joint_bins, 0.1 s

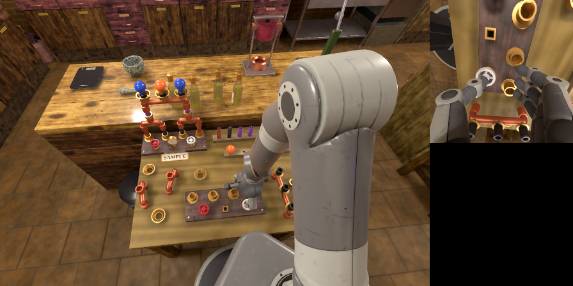R joints -47 33 -5 136 9 13 -15, 327 239 100, 1 0 -100, 74 67 0, 56, tips 0 -41 176, 30 39 179, 0 39 178, -30 38 178. Torso joints 844. Base. Head 32 55. Camera 1 195 922, 48 30 -82, 53 -85 0

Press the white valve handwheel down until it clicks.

129 132 129 126 128 127 128 94 128 128 128 128 128 128 128 128 128 128 128 128 128 128 128 128 128 128
